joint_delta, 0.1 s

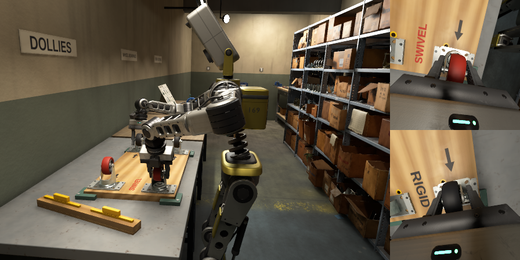R joints 50 40 -48 91 -106 91 -51, 480 -179 68, 0 32 -95, 100 -1 0, 52. L joints 81 91 -101 131 -82 60 -58, 283 265 82, -1 -41 -91, -100 3 0, 49. Torso joints 465. Base. Camera 98 1209 470, 6 -97 -22, -100 -7 3

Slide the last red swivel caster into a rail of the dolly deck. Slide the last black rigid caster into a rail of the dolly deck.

R500506502498504501494490 L498507502493507503484490 B500500500
